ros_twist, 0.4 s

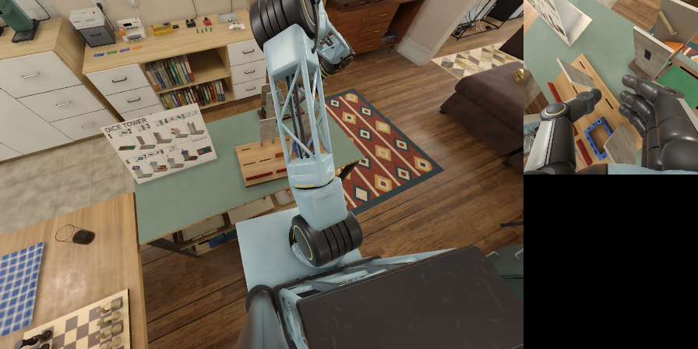R 700 -147 230, 12 60 -79, 74 -59 -33, 31, tips 0 -28 176, 30 27 178, 0 26 178, -30 27 178. Camera -4 187 844, 48 -12 -87, -25 -97 0

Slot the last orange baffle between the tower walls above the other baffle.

twist: {linear: {x: -0.227, y: 0.069, z: -0.010}, angular: {x: -0.37, y: -0.46, z: 0.69}}
gripper: {position: 0.032}
thumb: {thumb_x: 0.000, thumb_y: 0.000, thumb_z: 0.000}
index: {index_x: 0.000, index_y: 0.000, index_z: 0.000}
middle: {middle_x: 0.000, middle_y: 0.000, middle_z: 0.000}
ring: {ring_x: 0.000, ring_y: 0.000, ring_z: 0.000}
